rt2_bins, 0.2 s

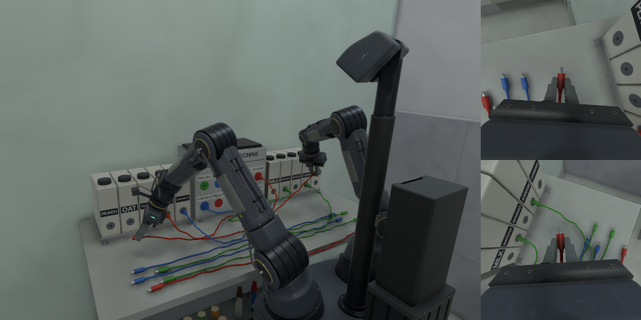R 508 -347 194, 22 -45 -86, -90 -43 0, 14. L 519 451 80, 16 48 -86, 95 -32 0, 14. Base. Camera -468 657 632, 82 -50 -27, -52 -86 3

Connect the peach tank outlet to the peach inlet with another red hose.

0 131 156 135 128 128 152 255 130 130 138 128 128 101 255 128 128 128
